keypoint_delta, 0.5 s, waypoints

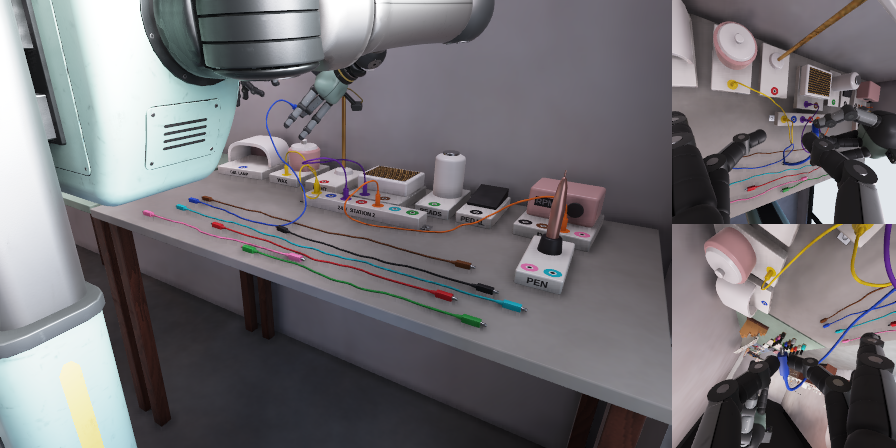R -87 152 1116, -68 59 44, -15 47 -87, 7, tips 0 -14 144, 23 89 140, 0 11 146, -23 86 142. L -184 102 1178, 56 83 1, 73 -49 -48, 41, tips 0 30 145, 23 -102 129, 0 -28 147, -23 -101 131. Base. Camera 1180, 0 39 92, 100 1 0

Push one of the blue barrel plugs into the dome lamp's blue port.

R453504545486478503488475517t500507497i500500500m500490496r500501499 L500500500497502502503498498t500500500i500500500m500500500r500498498 B500500500
